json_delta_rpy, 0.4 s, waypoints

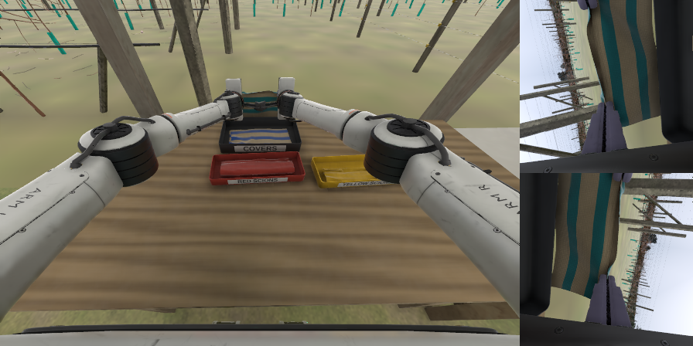R 867 -85 150, 96 2 -29, 29 1 96, 2. L 864 87 148, 96 1 -29, -29 0 -96, 2. Base. Head 0 49. Camera 148 0 472, 66 0 -75, 0 -100 0

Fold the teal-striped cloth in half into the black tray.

{"right": {"position": {"x": -12.4, "y": -1.2, "z": -8.8}, "rotation": {"roll": 0.0, "pitch": 7.8, "yaw": -0.4}, "grip": 0.00}, "left": {"position": {"x": -12.5, "y": 0.9, "z": -8.7}, "rotation": {"roll": 0.0, "pitch": 8.0, "yaw": 0.4}, "grip": 0.02}, "head": {"pan": 0.1, "tilt": 0.0}}
